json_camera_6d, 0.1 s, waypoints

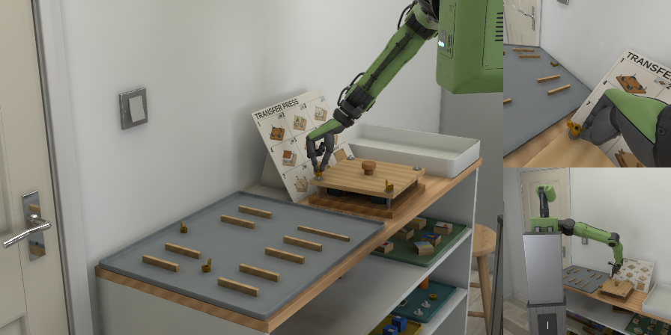R 187 -4 2110, -3 99 12, -98 -5 17, 0, tips 15 39 124, 16 54 126, 6 44 66, -10 42 59. Base. Camera 766, -2 -95 -31
{"arm": {"position": [0.187, -0.004, 2.110], "rotation": [-0.175, 0.113, -0.978, -0.984, -0.053, 0.170], "gripper": 0.000, "thumb": [0.015, 0.039, 0.124], "index": [0.016, 0.054, 0.126], "middle": [0.006, 0.044, 0.066], "ring": [-0.010, 0.042, 0.059]}, "base": [0.000, 0.000, 0.000]}

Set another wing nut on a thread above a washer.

{"arm": {"position": [0.188, -0.003, 2.112], "rotation": [-0.175, 0.112, -0.978, -0.984, -0.052, 0.170], "gripper": 0.000, "thumb": [0.016, 0.046, 0.122], "index": [0.017, 0.046, 0.124], "middle": [0.006, 0.044, 0.066], "ring": [-0.010, 0.041, 0.059]}, "base": [0.000, 0.000, 0.000]}
